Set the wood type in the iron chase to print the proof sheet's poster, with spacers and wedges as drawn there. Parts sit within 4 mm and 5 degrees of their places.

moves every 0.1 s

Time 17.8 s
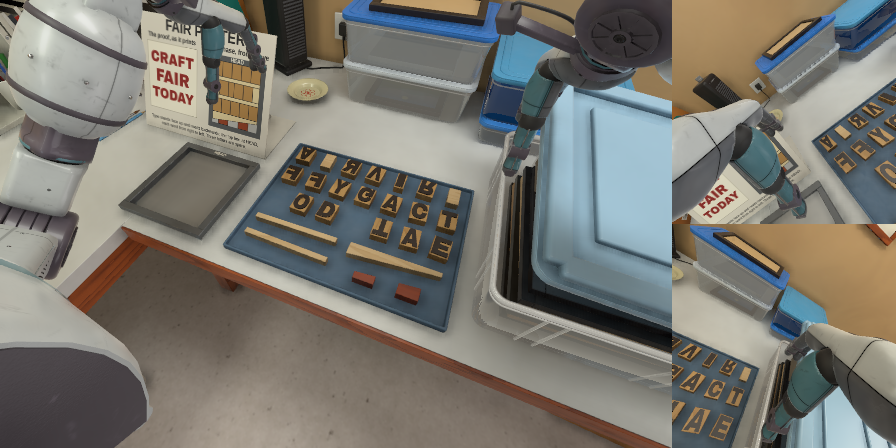C553 R574581350500600501548499588119t521486652i530630654m506630655e646554252 L451587405500600501451501413119t521513652i530370654m506370654e381606317

hold
R500498500e498506501 L500501500
R500495500e495515503 L500502500
R500491500e492518504 Le500497495
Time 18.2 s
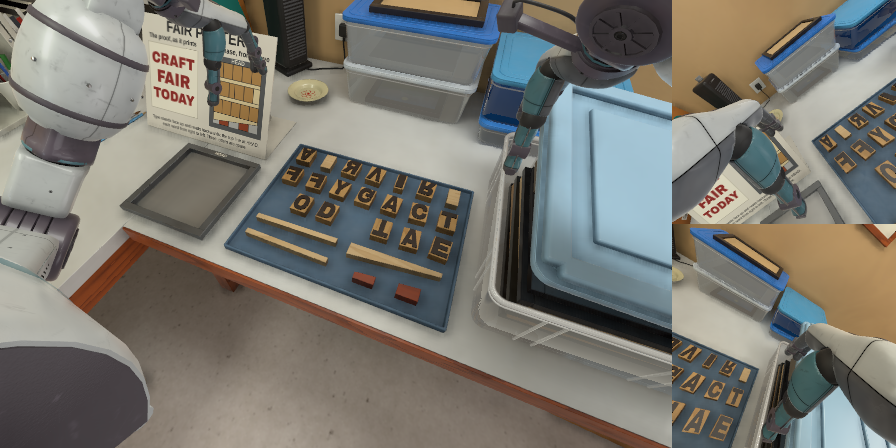C553 R575580351500600501548499588119t521486652i530630654m506630655e645558252 L451589405500600501451501413119t521513652i530370654m506370654e381607317

R500487500e491514504 Le500495493
R500483500e490508503 L500500500e501492491
R499482499e489505501 Le501492489
R499480500501500499500e488501501 Le501490488
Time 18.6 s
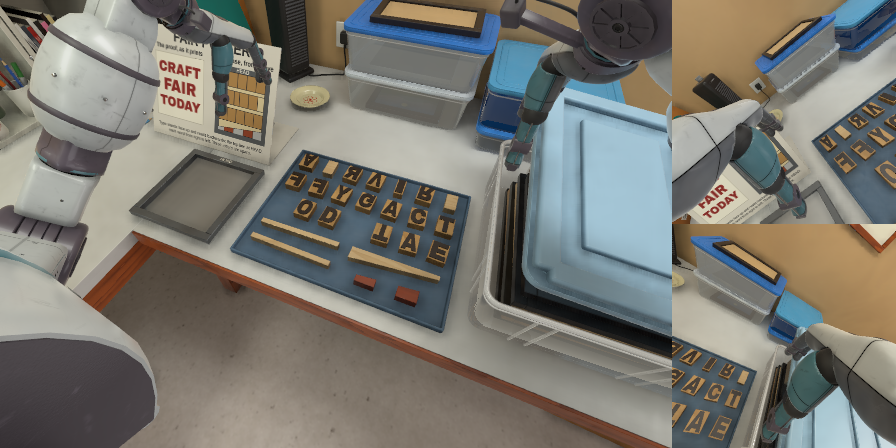C553 R576580353500600501548499588119t521486652i530630654m506630655e642570256 L452596408500600501451501413119t521513652i530370654m506370654e383612316

R499480500e488499500 Le501489487
R500481500e487498499 Le501489487
R500483500e487498499 Le501489488
R500486500e487500499 L500501499e501490490
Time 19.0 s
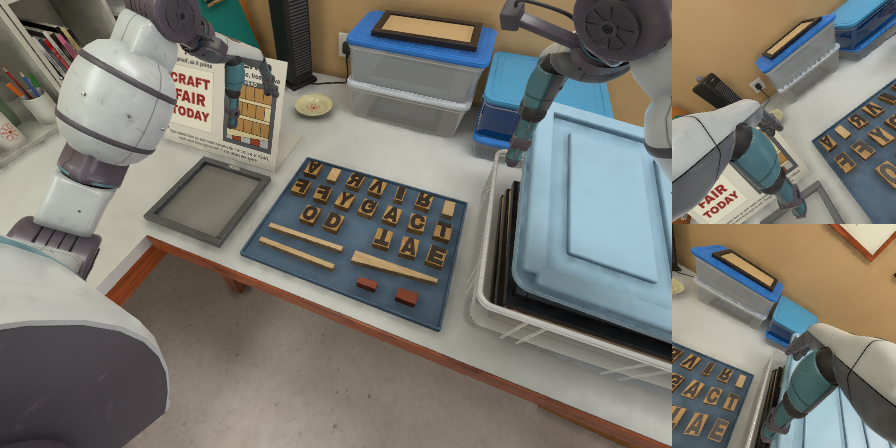C553 R578582357500600502548498587119t521486652i530630654m506630655e639579259 L454607412500600501451501413119t521513652i530370654m506370654e385618315

R500490500499500500500e487504499 L500500499e502492491
R499494500e487507500 L500498500e501493494
Re487512501 Le501495497
R500502500e489514502
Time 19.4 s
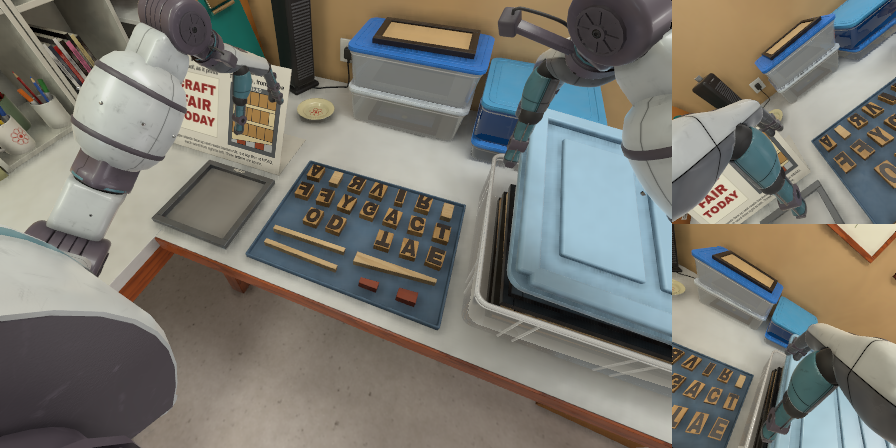C553 R579585359500600501548499588119t521486652i530630654m506630655e635587262 L456612414500600501451500413119t521513652i530370654m506370654e387620314

Re495509502
R500499501500500500500
hold
R500498500
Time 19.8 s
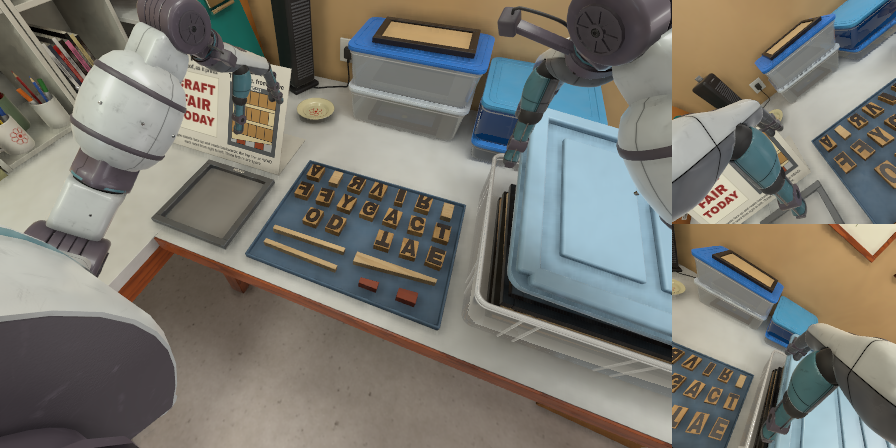C553 R579585359500600501548499587119t521486652i530630654m506630655e633589262 L456611414500600501451501413119t521513652i530370654m506370654e387620314

hold
L500500500i498500500m500512500
R500500500 Li495500500m500542491
Li493500499m501567464
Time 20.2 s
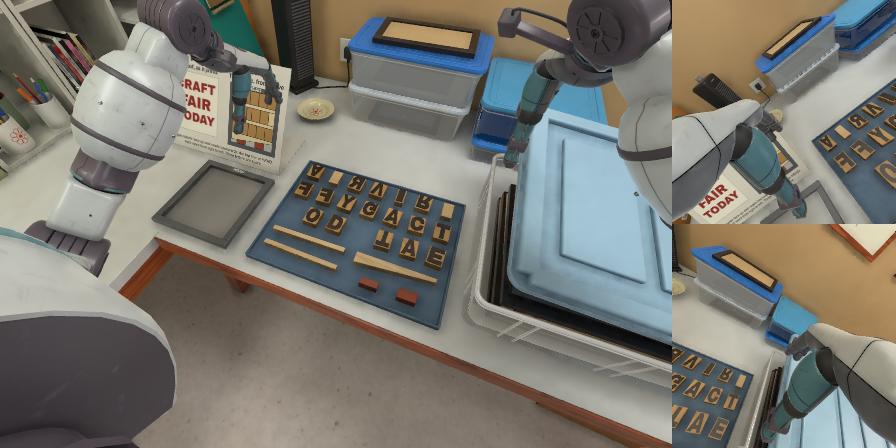C553 R579585359500600501548499587119t521486652i530630654m506630655e633589262 L456611414500600501451501413109t521514652i527371653m506398651e387620314

Li494500499m502560445
Lm501533454
Lm500510474
Lm501502489
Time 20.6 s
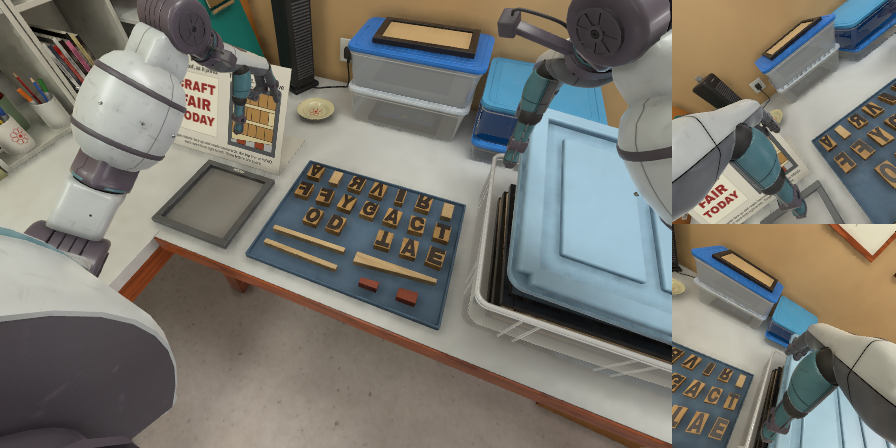C553 R579585359500600501548499587119t521486652i530630654m506630655e633589262 L456611414500600501451501413085t521514652i522371653m508445597e387620314

hold
R501499499 L501500500500501500500t500499500i499508502
R505492495e509488495 L511504496500509500500t500496501i499512502
R511483489e519474489 L522509490500519500500t500492501i500514501
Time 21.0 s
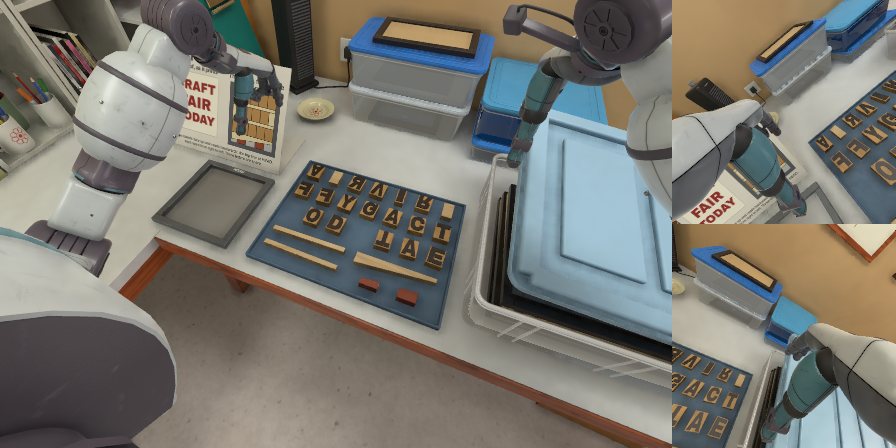C553 R580584358500600501548499587119t521486652i530630654m506630655e635588261 L457612413500600501447500415080t521512652i521378654m508446593e388620314

R520476481e530460478 L532513486500527499500t500490501i500512500
R526475474e537451467 L538516483500532499500t500489500i500511500
R532478469e538449456 L542517482500535499500t500489500i500510500
R534483466e531465452 L544518481500537499500t500489500i500511500
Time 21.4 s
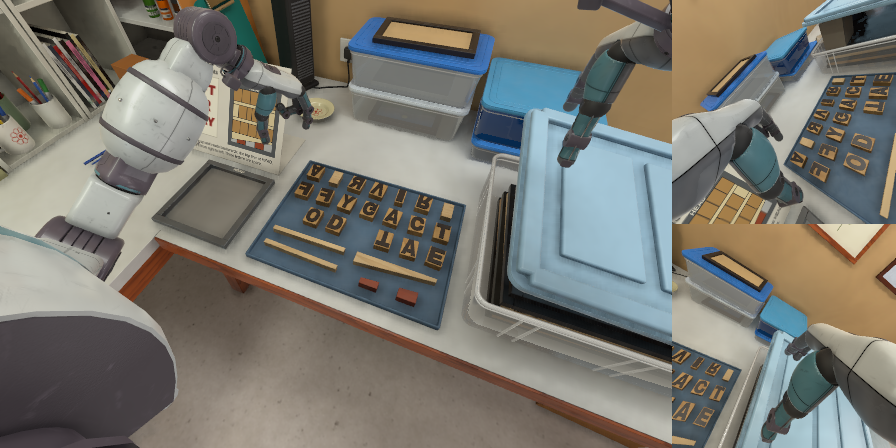C553 R592574347501600501548499587119t521486652i530630654m506630655e649569248 L475619406500600501412501453057t522498653i521394654m508446593e391621317

R535490465e523485451 L545518481500538499500t500489500i500506500
R535497466e519497451 L545519481499538499500t500489500i500506500
R530499471 L545519482499538499500t500489500i500504500
R523499478 L545519482499538499500t500498500i500505500m500500499
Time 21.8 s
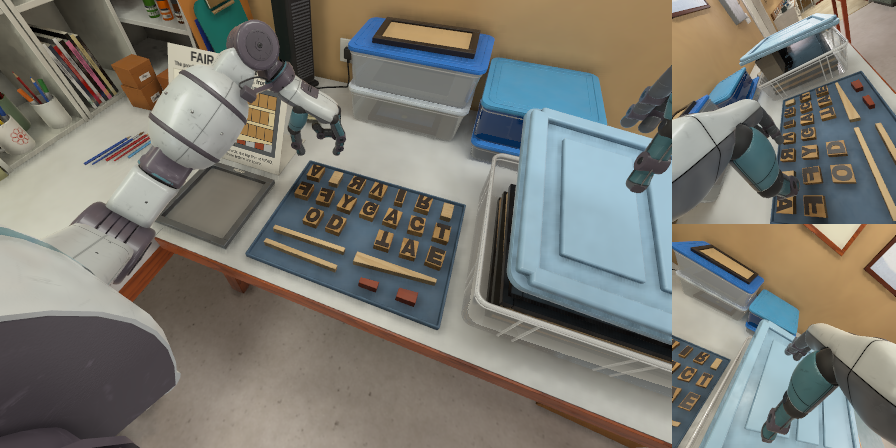C553 R606572334500600501548499588119t521486652i530630654m506630655e658565229 L494628398501600501400501508041t522485653i521402654m508446593e402621325

R512499488 L545518482499538499500i500501500
L544519482499538499500t500499500i500501500
L545519482499538500500t500499500i500501500e536486527
R500500501 L545518482499538500500t500494500i501506500m500500499e531475531
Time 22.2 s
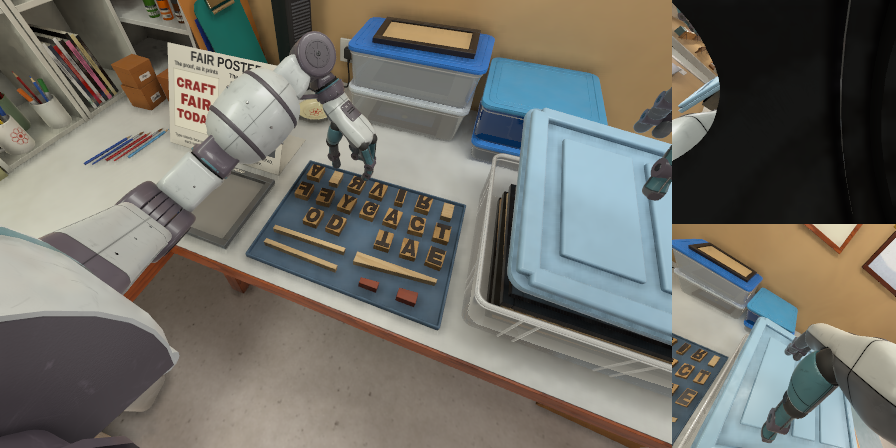C553 R608572332500600501548499588119t521486652i530630654m506630655e659565224 L514636390501600500420501560040t522485653i521403654m508446592e419618335

L544517482500538500500t500498500i500500501m500500501e531468533
L544518480499537499500t500497500i500501500m500500501e537470530
L544518481499537500500i499497500e543469529
L545518481500537500500e548466528
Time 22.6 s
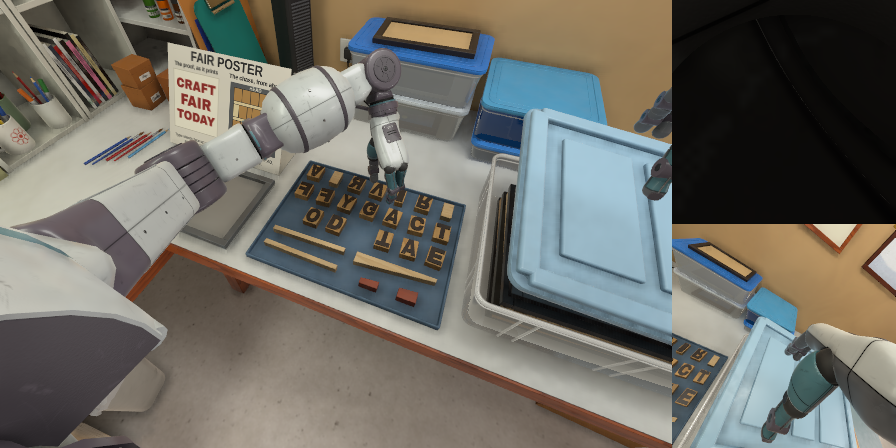C553 R608572332500600501548499588119t521486652i530630654m506630655e659565224 L533644382501600498465502594036t522482653i521404655m508446593e434605349

L544517482500537500500e552465524
L542517482499535500500i500499500e556466518
L539518483499532500500e555468513
L534518485500529499500e552470509
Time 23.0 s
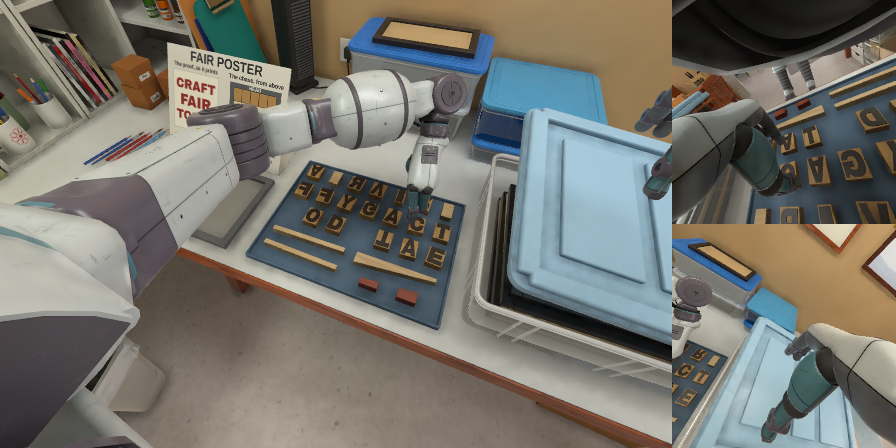C553 R608572332500600501548499588119t521486652i530630654m506630655e659565224 L550652375499600497515503599037t522481653i521403655m508446593e457591357

L524518490500521500500e539478504
L514515494501512500500e525490500
L506511497501505500500
hold
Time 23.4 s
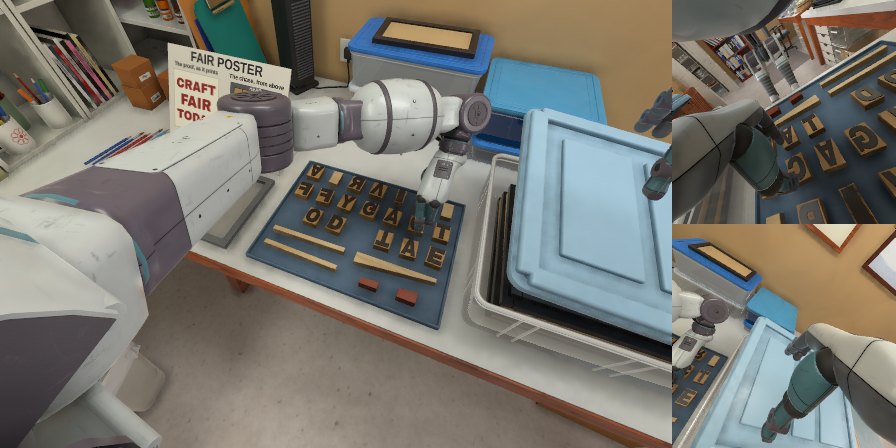C553 R608572332500600501548499588119t521486652i530630654m506630655e659565224 L556658373499600498531502595037t522481653i521403655m508446593e470586358

hold
hold
L500505505
L500511509
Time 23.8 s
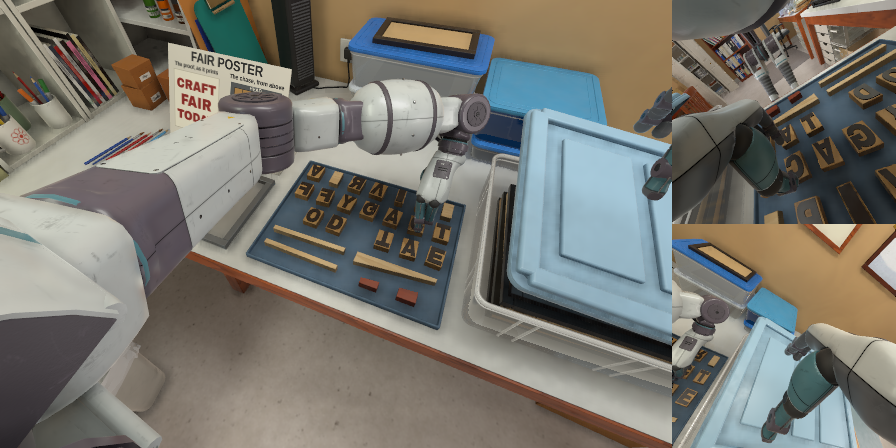C553 R608572332500600501548499588119t521486652i530630654m506630655e659565224 L556659375499600498531502595037t522481653i521403655m508446593e470586358

L500516508
L500516504
L500515501
L500513500
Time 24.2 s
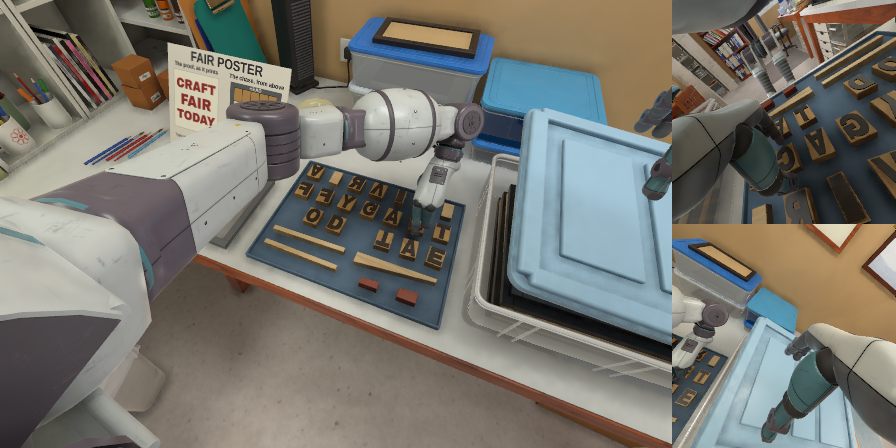C553 R608572332500600501548499588119t521486652i530630654m506630655e659565224 L556666376499600498531502595037t522481653i521403655m508446593e473588356

L500508500
hold
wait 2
Lt500498500i500502500
Lt499495500i500505500
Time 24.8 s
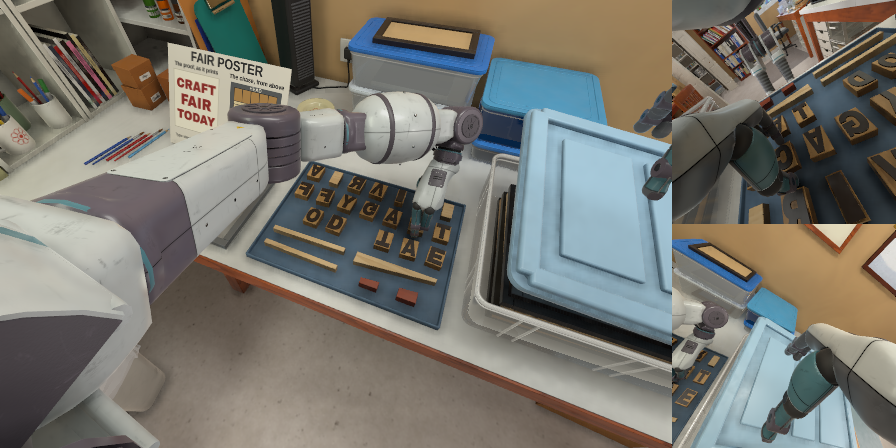C553 R608572332500600501548499588119t521486652i530630654m506630655e659565224 L556667376499600498531502595036t522481653i521403655m508446593e473589356

hold
Lt500496500i501505500
Lt500496500i500505500
Li500505500
Lt500498500i500503500
Lt501494499i501507499m500500497
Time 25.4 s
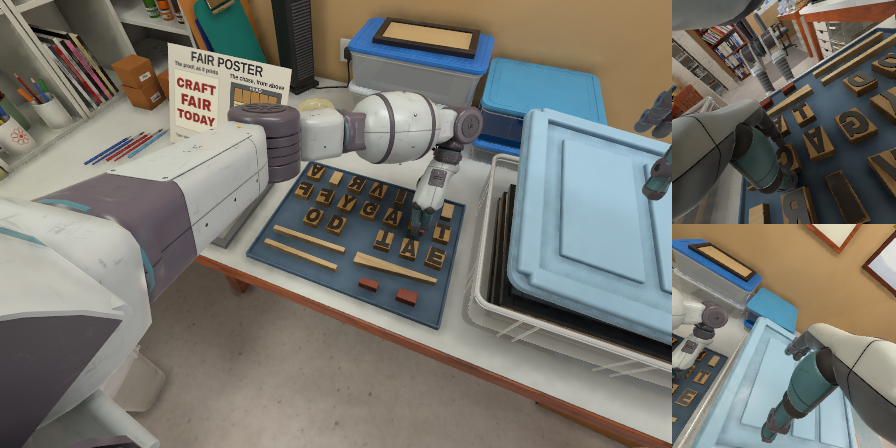C553 R608572332500600501548499588119t521486652i530630654m506630655e659565224 L556667376499600498531502595029t521477653i522408655m508446593e473589356

Lt501489498i501511498m500501496
hold
L500498500t501487498i502513498m500500496
L500489500501500499500t501488498m500500496
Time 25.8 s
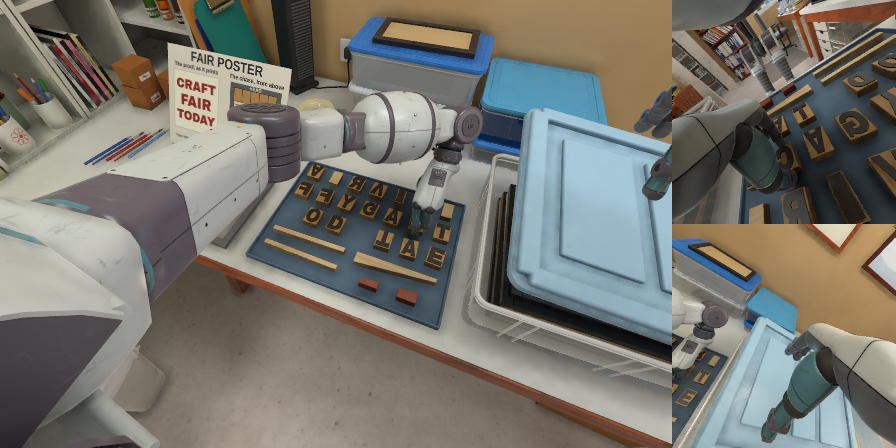C553 R608572332500600501548499588119t521486652i530630654m506630655e659565224 L556667376499600498531502595027t521475653i522409655m508447589e473589356

L498479500501499499500m500500496e490489507
L489473503501492500500m500500496
L477474506500483500500
L460484511500471500500m500500496
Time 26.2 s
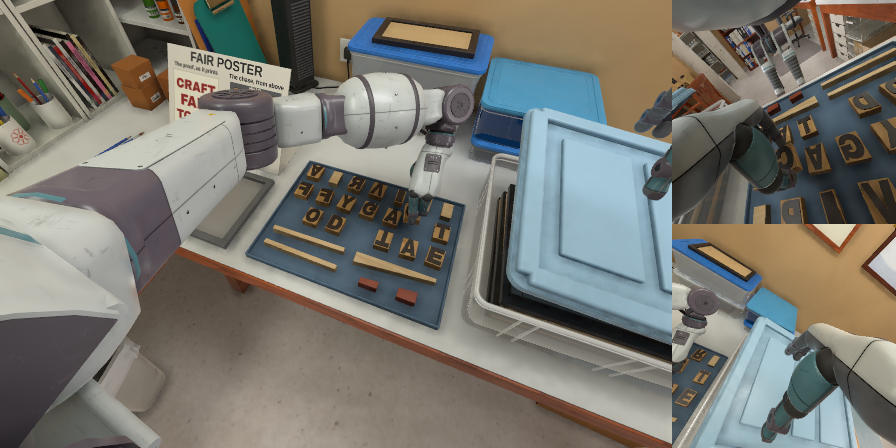C553 R608572332500600501548499588119t521486652i530630654m506630655e659565224 L549656378500600500514500599027t521475653i522410655m508446583e462585359

L448494514499461500500e419502501
L441500516498456499500m500499497e410502495
R499499500 L441499517499456499500e409499488
L442500515499456499500e411496481
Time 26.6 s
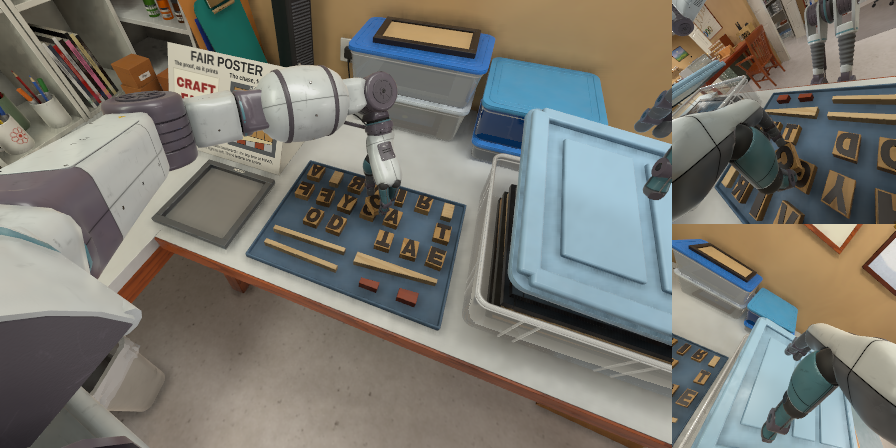C553 R608572332500600501548499588119t521486652i530630654m506630655e659565224 L525655384499600500453499588027t521475653i522410655m508445580e427585356

L443499515499456499500m500499498e414492475
L442499515499456499500e417487471
L441500515499456498500e421482467
L441501516500456498500e426477464
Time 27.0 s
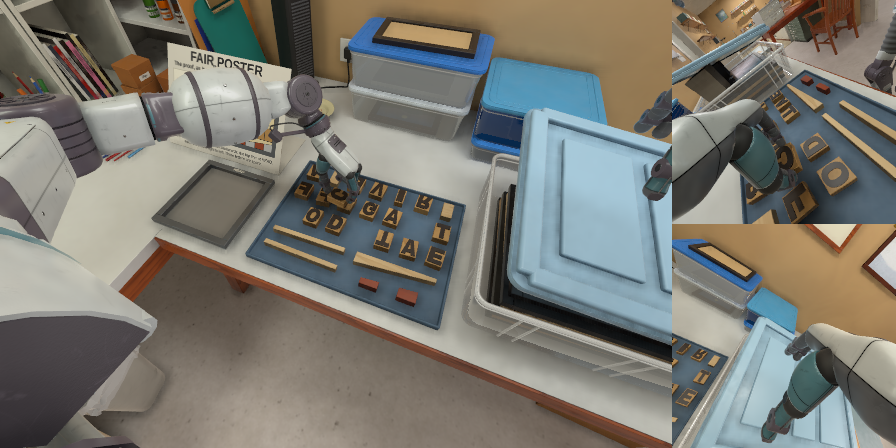C553 R608572332500600501548499588119t521486652i530630654m506630655e659565224 L504655389500600499413500549028t521475653i522410655m508444578e393580345

L441499516500456499500e434470464
L442500515500456499500
L443500515501457499500
L448500514501461499500
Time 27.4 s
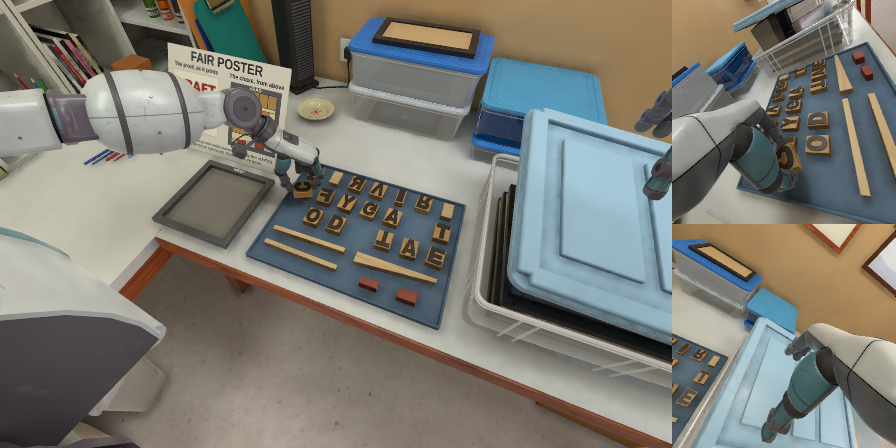C553 R608572332500600501548499588119t521486652i530630654m506630655e659565224 L476654396501600500402501479028t521475653i522410655m508444578e368567330

L453500512501464499500
L456500511501466499500
L459500511501469499500
L461500511501471500500
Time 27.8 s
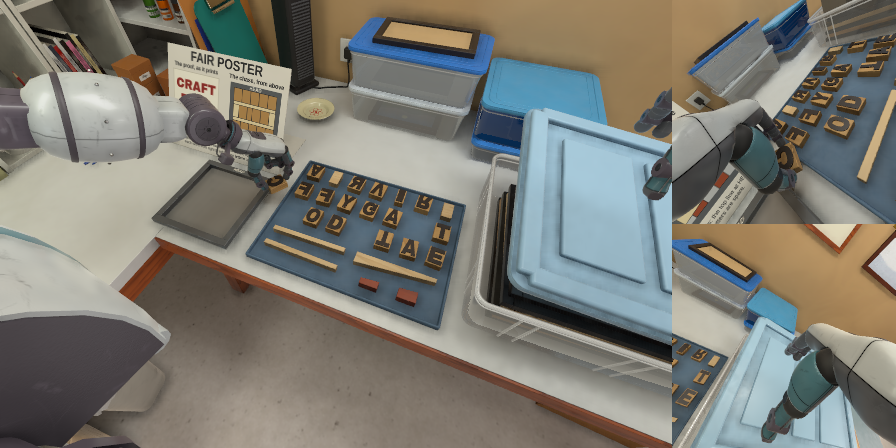C553 R608572332500600501548499588119t521486652i530630654m506630655e659565224 L458654401503600501423503436028t521475653i522410655m508444578e357557319

L461501510501471501500
L461502511501470501500
L462503511501470500500
L471509508501478500500
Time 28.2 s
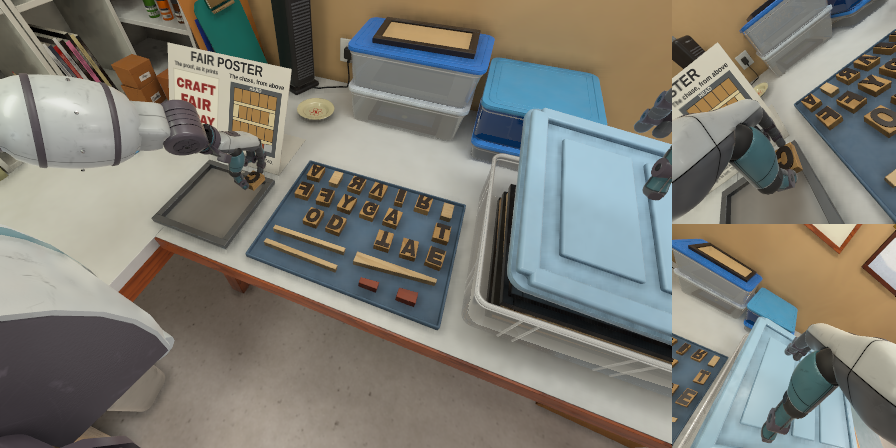C553 R608572332500600501548499588119t521486652i530630654m506630655e659565224 L444655404502600502452503412028t521475653i522410655m508444578e352551313

L482515505501487501500
L491513503501494501500
hold
hold
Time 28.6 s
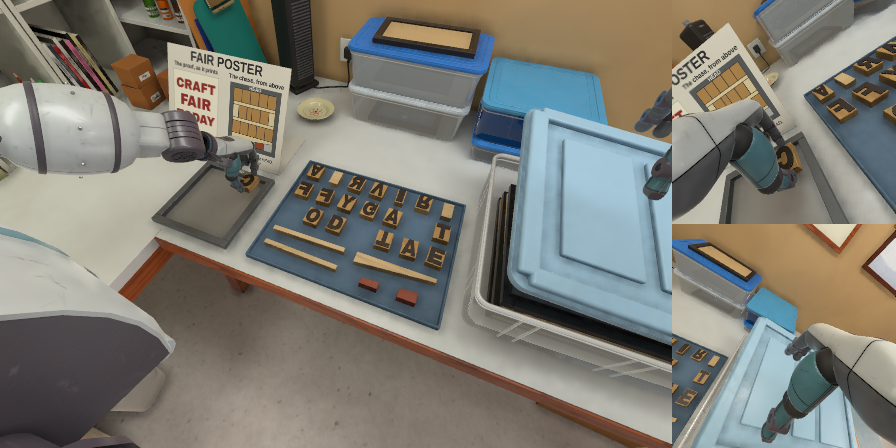C553 R608572332500600501548499588119t521486652i530630654m506630655e659565224 L439659406502600503463503407028t521475653i522410655m508444578e352551313

hold
L501506497
L501513495
L501516495
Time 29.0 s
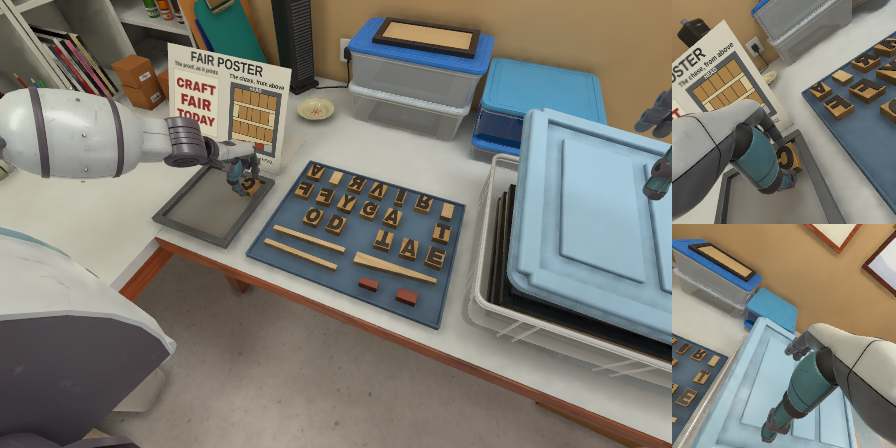C553 R608572332500600501548499588119t521486652i530630654m506630655e659565224 L439662404502600503463504407028t521475653i522410655m508444578e353552314

L501514498
L502511499
L503507499
L502504499
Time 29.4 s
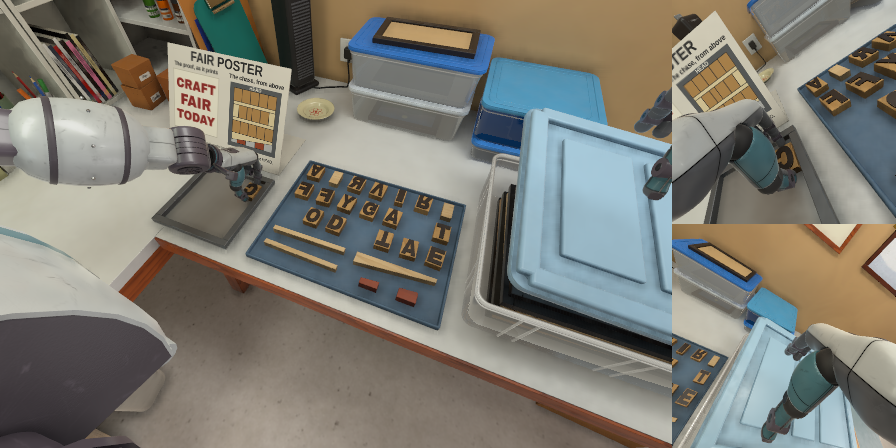C553 R608572332500600501548499588119t521486652i530630654m506630655e659565224 L440666404502600503463503407028t521475653i522410655m508444578e354554315

L500502500
hold
L500501500
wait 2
Lt501494499i501506499
Lt500501500i500501500
Li500499500
hold
Lt500501500i500499500
Li500499500
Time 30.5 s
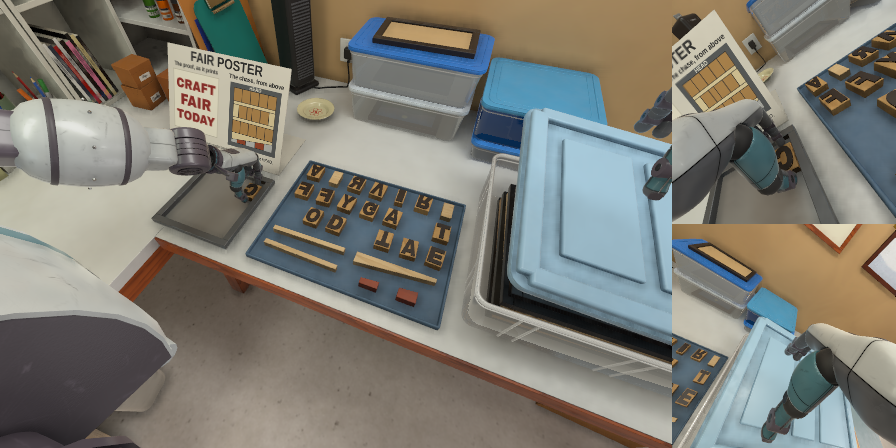C553 R608572332500600501548499588119t521486652i530630654m506630655e659565224 L440667404501600503463503407031t521477653i522407655m508444578e354555315

Lt500505500i499495500m500500501
Lt500505500i499494500m500501507
Lt500503500i499496500m500502509
Li500499500m500502509
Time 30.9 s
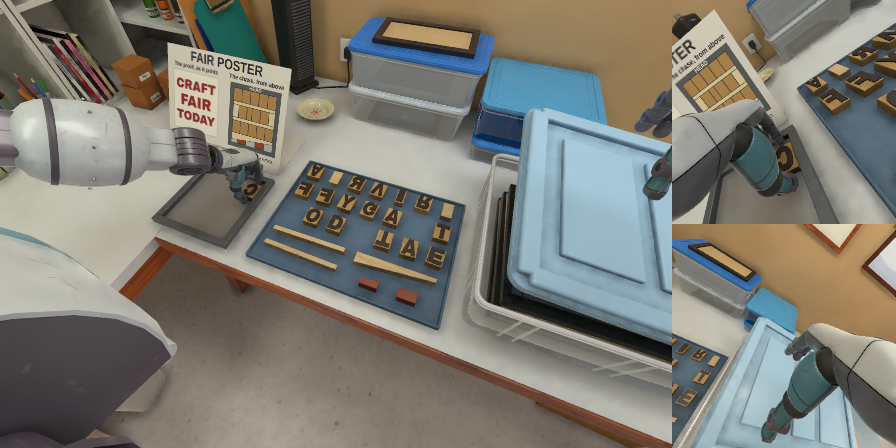C553 R608572332500600501548499588119t521486652i530630654m506630655e659565224 L440667404501600503463503407037t521482653i521402655m508446586e354555315

L500494500499500500500m500500507
L500484500498500501500m500499506
L507475500498505501500
L519472499498514501500
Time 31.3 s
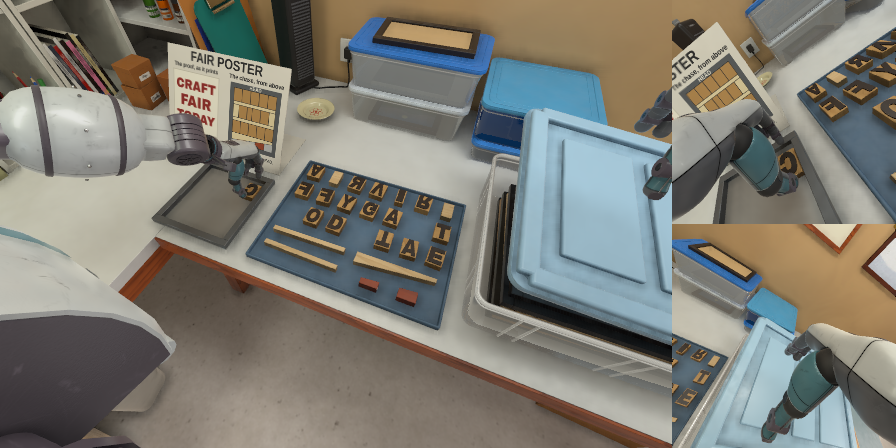C553 R608572332500600501548499588119t521486652i530630654m506630655e659565224 L442660404501600501458501409037t521481653i521402655m508446592e353553314

L530478498499522501500
L538490497499527500500
L541498497499529499500
L542500497499530499500e517517519
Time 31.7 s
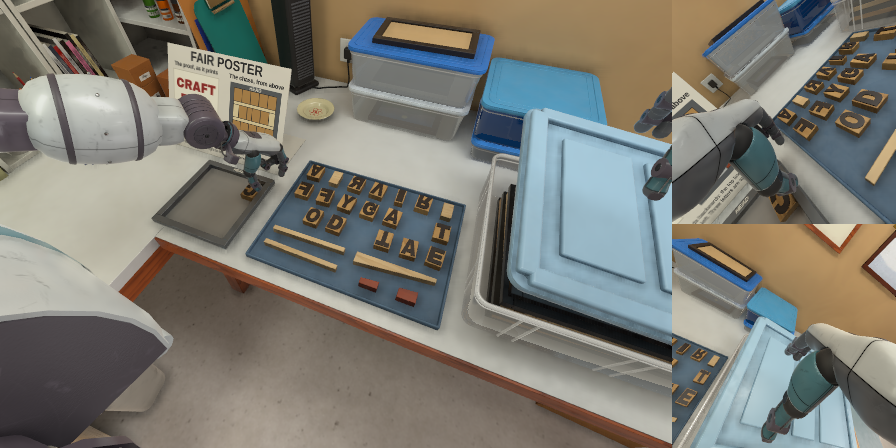C553 R608572332500600501548499588119t521486652i530630654m506630655e659565224 L456655403500600500430500429037t521481653i521402655m508446593e356556318

L541500497500531499500e521518522
L542499497500531499500e523519523
L545499495499533499500
L549499495499536499500
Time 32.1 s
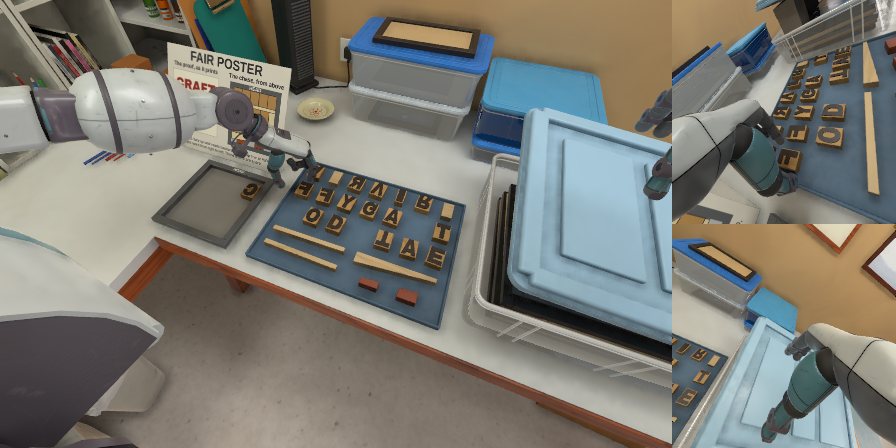C553 R608572331500600501548499588119t521486652i530630654m506630655e659565224 L477655401500600500403500475037t521481653i521402655m508446593e366564328

L553500496499539499500
L557500496499542500500
L560500495499544500500e567529538
L561500494499544500500e575524537
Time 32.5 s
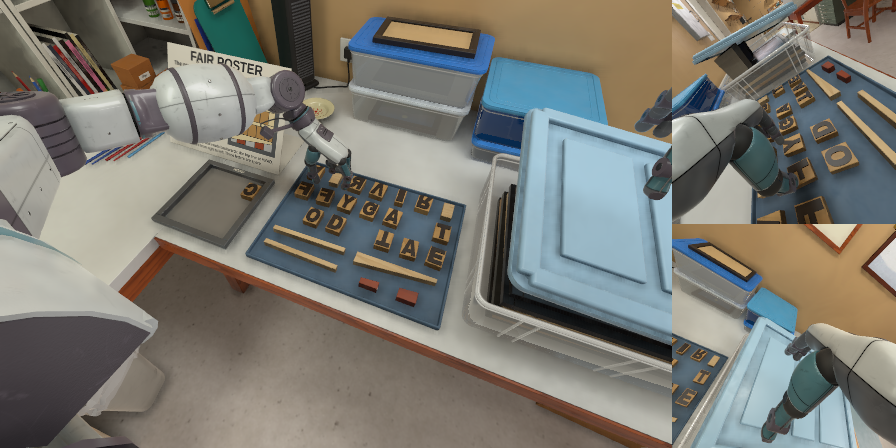C553 R608572331500600501548499588119t521486652i530630654m506630655e659565224 L498655399501600500404501528037t521481653i521402655m508446593e389578343

L561499495500544500500e582519535
L561500494500544500500e589514531
L560499495500544501500e594508526
L559499495500543502500e597502520
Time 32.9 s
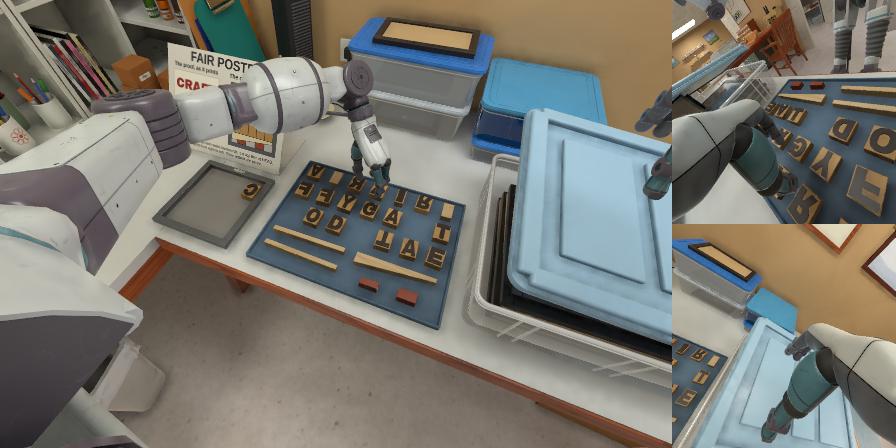C553 R608572332500600501548499588119t521486652i530630654m506630655e659565224 L527654398502600499448502585037t521481653i521402655m508446593e424584356

L558501494500542502500e598493515
L557500494500541502500e598478510
L555499495501540502500e598473502
L552499496502539501500e596480492
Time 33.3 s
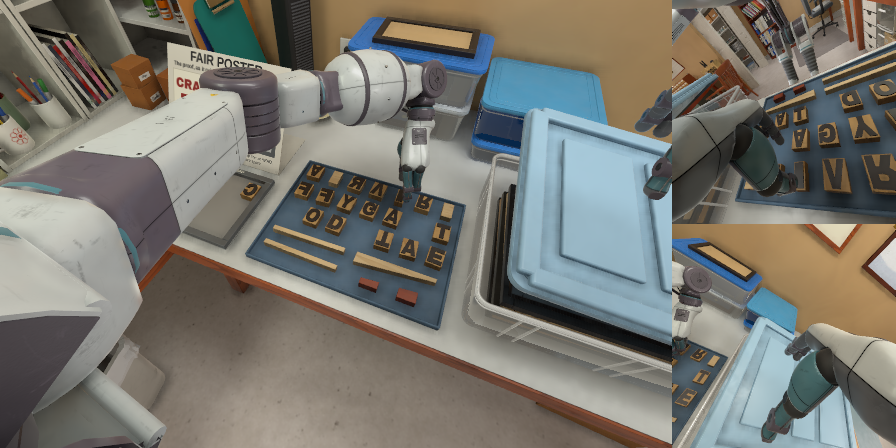C553 R608572332500600501548499588119t521486652i530630654m506630655e659565224 L547654396501600497499503600037t521481653i521402655m508446593e465578361

L548502496502536501500e589489482
L535507497502526502500e569496481
L521511498502516502500
L508509500
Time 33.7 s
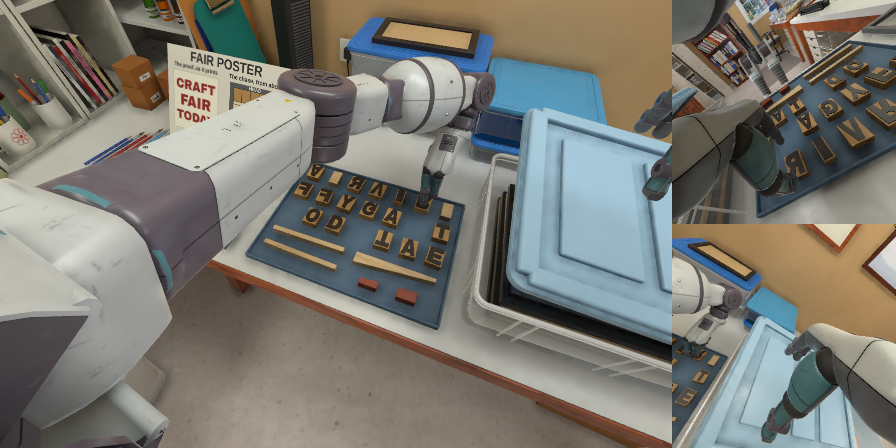C553 R608572332500600501548499588119t521486652i530630654m506630655e658565224 L563657395500600497538503593037t521481653i521402655m508446593e494576355

L501503501501502501500
hold
hold
hold
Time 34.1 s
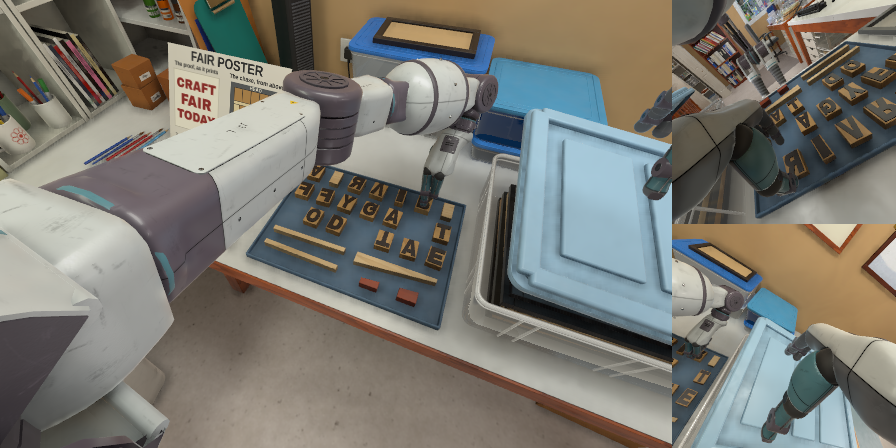C553 R608572332500600501548499588119t521486652i530630654m506630655e659565224 L563657395499600498539502592037t521481653i521402655m508446593e496576354

hold
L501501500
hold
hold
hold
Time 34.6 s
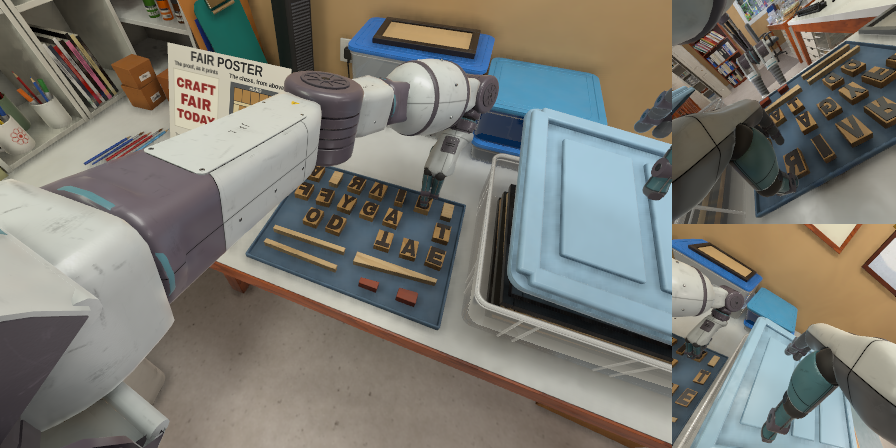C553 R608572332500600501548499588119t521486652i530630654m506630655e659565224 L564658395499600498539502592037t521481653i521402655m508446593e497576353

L499509499501500500500
L498517497502500499500
L498520497
L499517499501501500500
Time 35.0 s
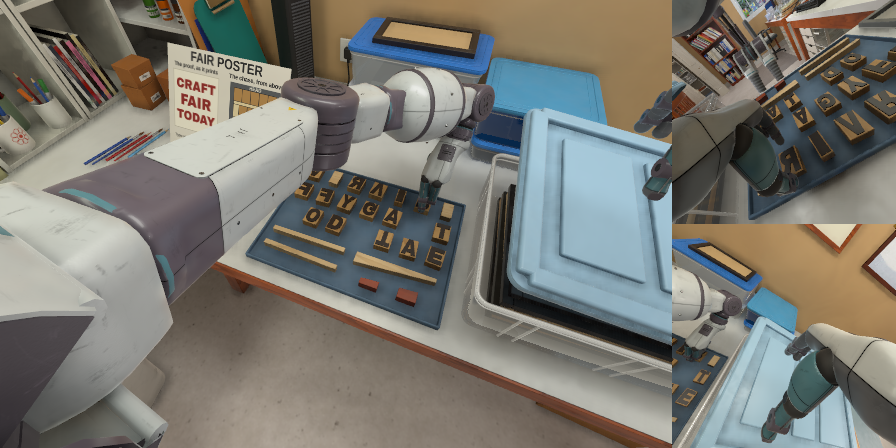C553 R608572332500600501548499588119t521486652i530630654m506630655e659565224 L563663394499600500539500592037t521481653i521402655m508446593e495579353

L500514497
L499510496
L498505497
hold
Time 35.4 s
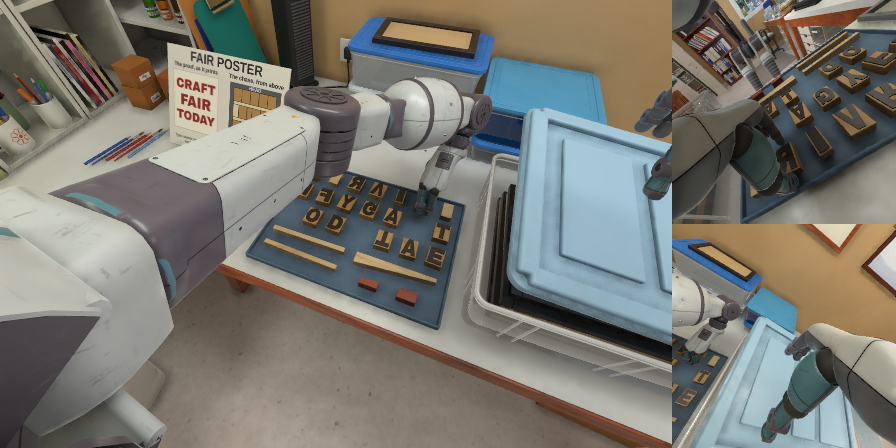C553 R608572332500600501548499588119t521486652i530630654m506630655e659565224 L563668393499600500540500592037t521481653i521402655m508446593e496581352

hold
hold
hold
hold
hold
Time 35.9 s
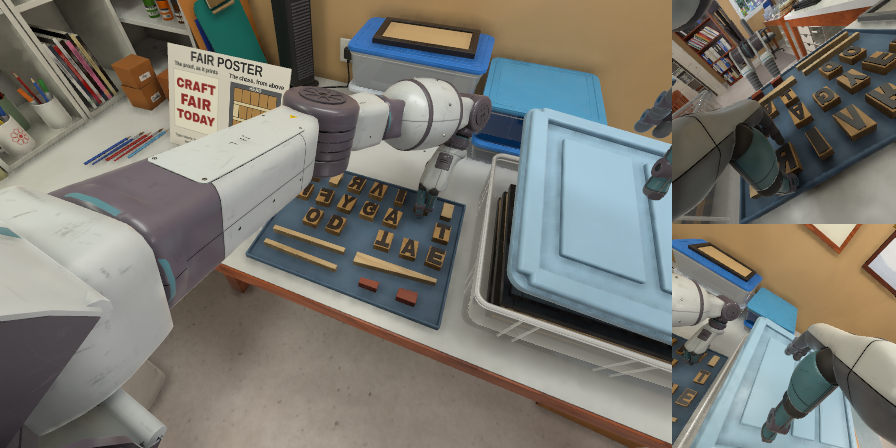C553 R608572332500600501548499588119t521486652i530630654m506630655e659565224 L562668393499600500540500592037t521481653i521402655m508446593e495581352

L500499500
hold
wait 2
Lt500497500i500504500
Lt500495500i500505500
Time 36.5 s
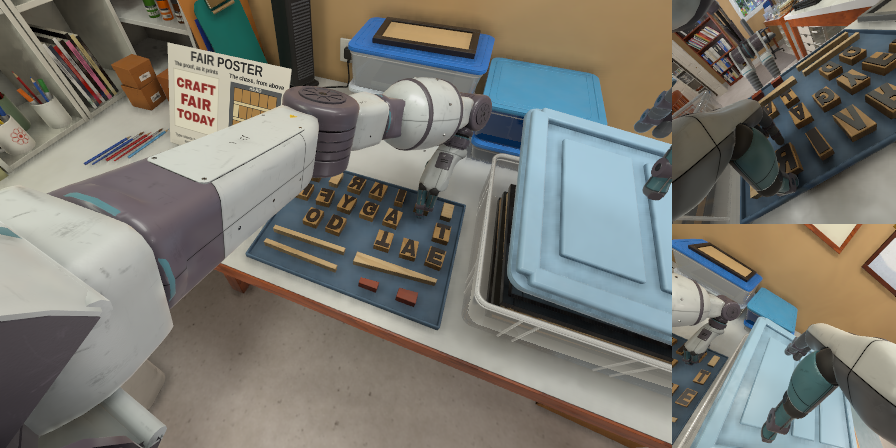C553 R608572332500600501548499588119t521486652i530630654m506630655e659565224 L562668393499600500540500592037t521481653i521403655m508446593e495581352

Li500505500
Lt500496500i500506500
Lt500496500
Lt500501500i500502500
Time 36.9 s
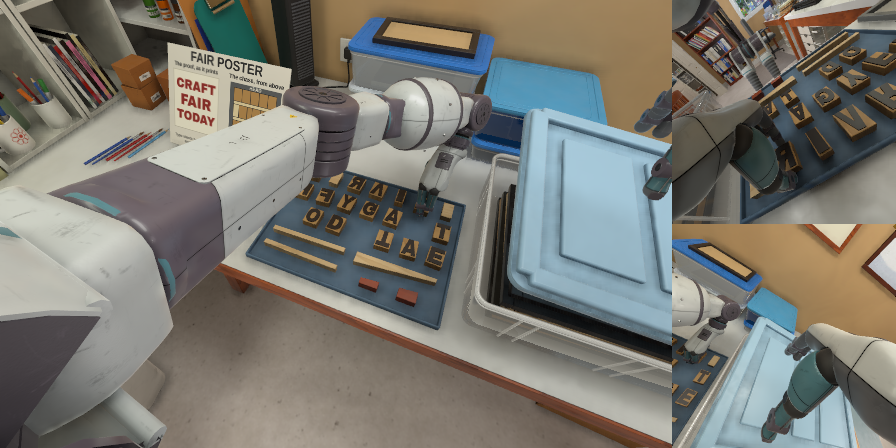C553 R608572332500600501548499588119t521486652i530630654m506630655e659565224 L563668393499600500540500592030t521477653i522408655m508446593e495581352

Lt501496500i501505499m500500499
Lt501492499i501510498m500500496
Lt501488498i502512498
Lm500500496
